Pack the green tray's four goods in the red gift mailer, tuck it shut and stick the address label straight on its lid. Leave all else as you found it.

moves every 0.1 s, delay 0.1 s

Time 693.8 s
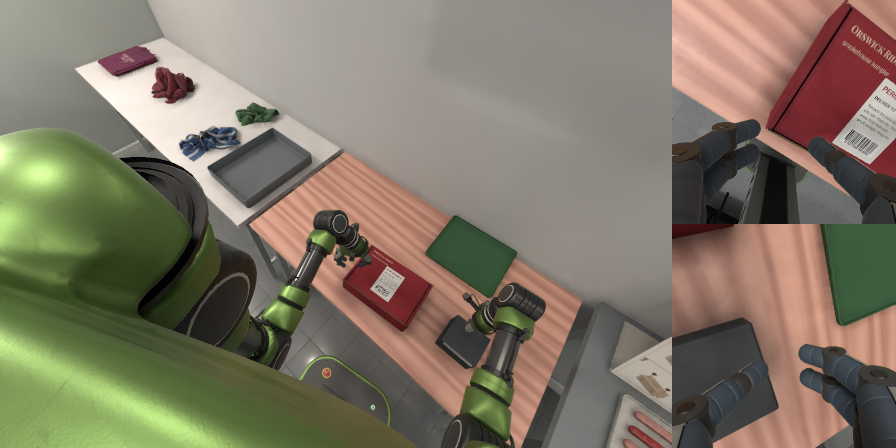C556 R615716307526593526575463555026t500478646i512521646m488520647e563652233 L511704348500600500598500478040t500529646i512472647m488472646e457654274

R508500499
hold
hold
hold
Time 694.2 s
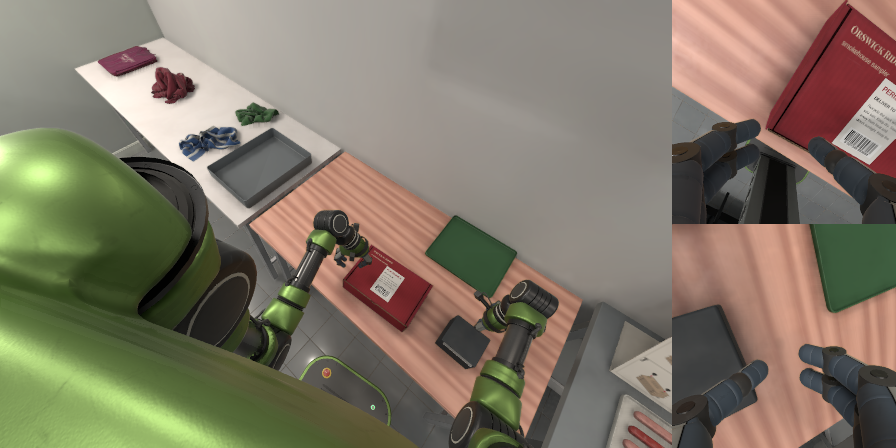C556 R619717306527593524576464554026t500478646i512521646m488520647e565651234 L511704348500600500598500478040t500529646i512472647m488472646e457654274

hold
hold
L501500501
R499499500
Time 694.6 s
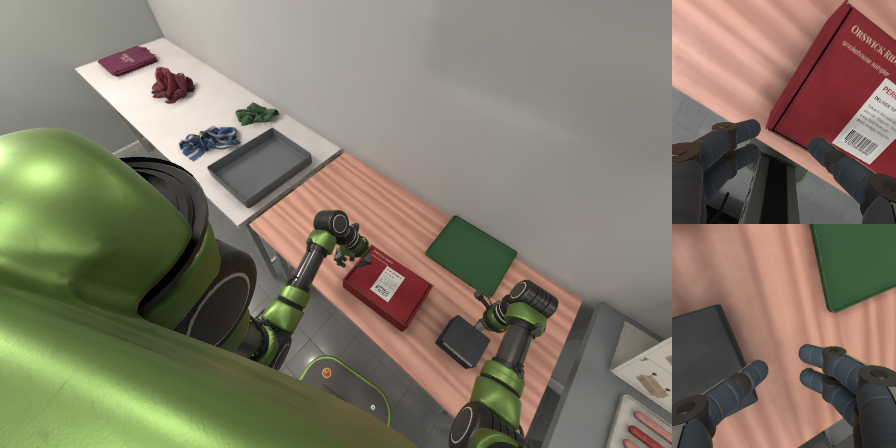C556 R619717306527593524576464554026t500478646i512521646m488520647e565651234 L511704348500600500598500478040t500529646i512472647m488472646e457654274

hold
hold
hold
B501500501
B507496508
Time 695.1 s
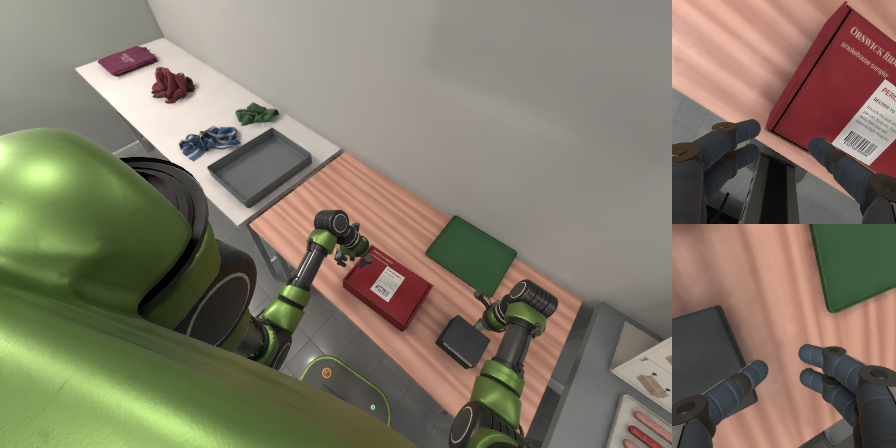C556 R619717307527593524576464554026t500478646i512521646m488520647e565651234 L511704349500600500598500478040t500529646i512472647m488472646e457654275

B520490520
B534484533
B544480542
B547478546
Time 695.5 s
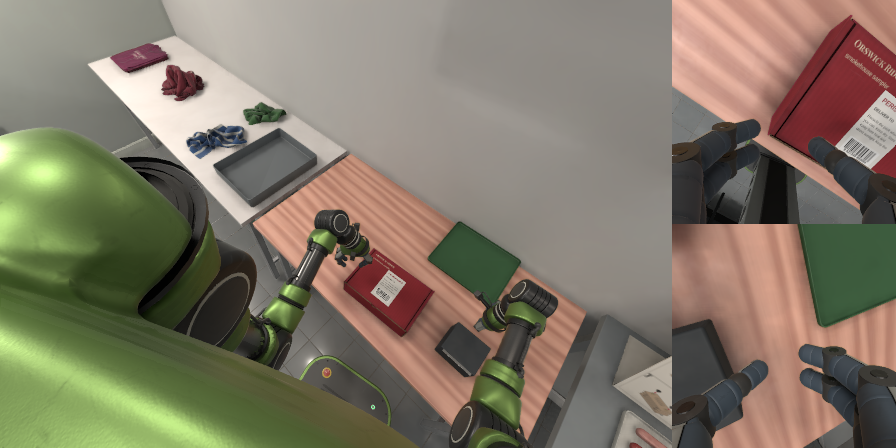C556 R620716308527593525576463554026t500478646i512521646m488520647e570651239 L513704350501600500598499478040t500529646i512472647m488472646e461654278

B545479544
B536483536
B523489523
hold
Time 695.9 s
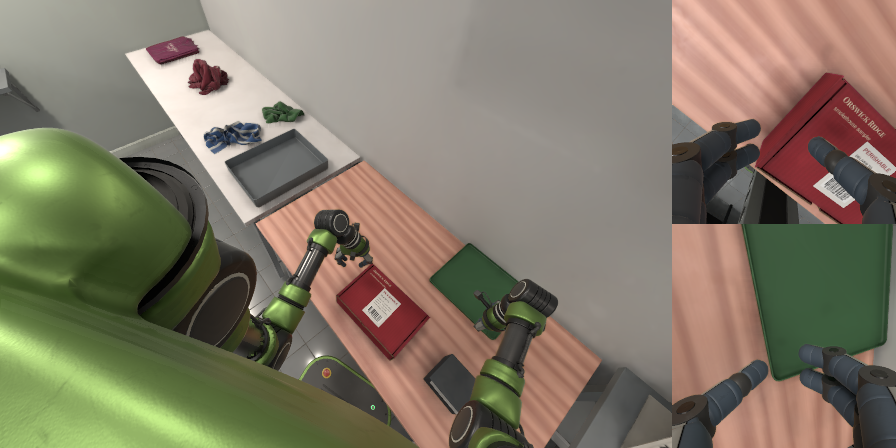C556 R617718306526594524576465554026t500478646i512521646m488520647e562651233 L510705348499600500598501478040t500529646i512472647m488472646e454654273

hold
hold
hold
hold
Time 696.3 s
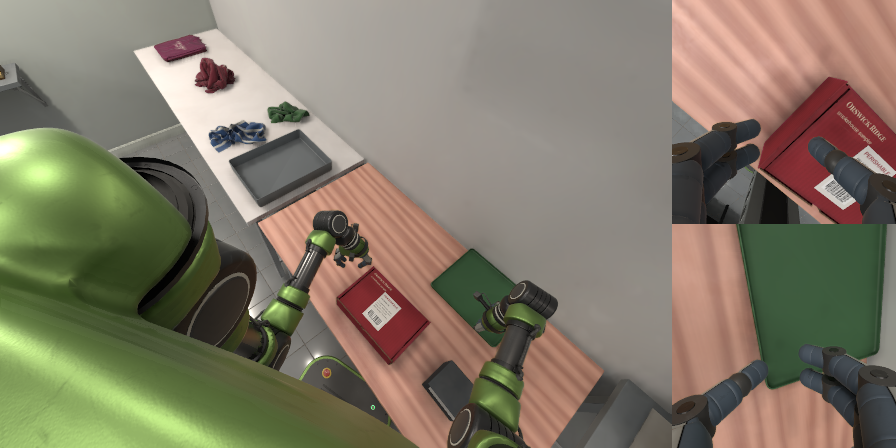C556 R619716307527593525576464554026t500478646i512521646m488520647e566651235 L512704349500600500598500478040t500529646i512472647m488472646e458654275

hold
hold
hold
hold
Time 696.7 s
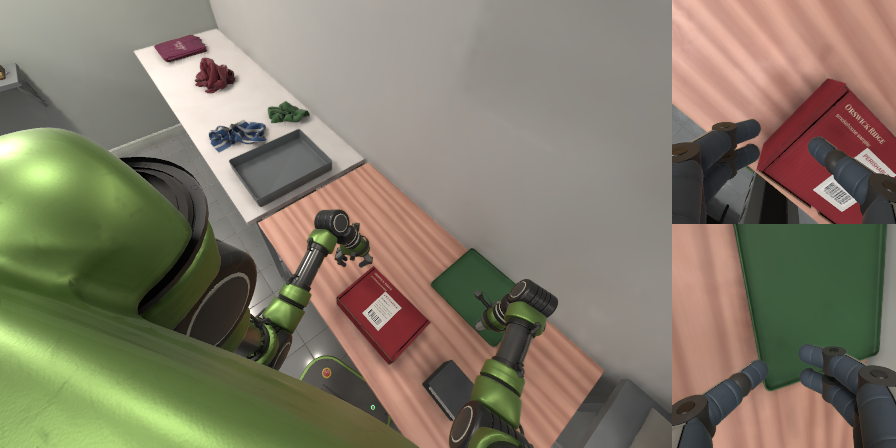C556 R618717307526593524576464554026t500478646i512521646m488520647e564651234 L511704348500600500598500478040t500529646i512472647m488472646e456654274

hold
R499499499
hold
hold
